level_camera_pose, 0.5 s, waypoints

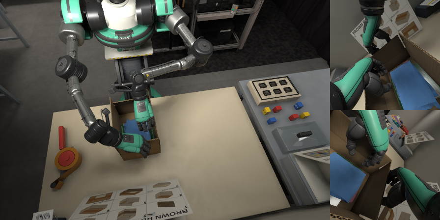R -116 748 251, 2 99 -14, 99 0 16, 46, tips 15 16 124, 20 77 125, 4 77 125, -12 78 121, -28 79 109. L -102 753 374, 1 100 0, -22 0 98, 31, tips 15 -24 124, 21 -69 126, 4 -70 125, -13 -70 121, -27 -72 109. Base. Camera 1711, 0 86 51, 100 0 0
R471687313502599486599500516046t500500500i500500500m500500500r500500500l500500500 L475688344501600500478500598031t500500500i500500500m500500500r500500500l500500500 B500500500

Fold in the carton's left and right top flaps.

Ri501499500 L476688341501600500477500597030
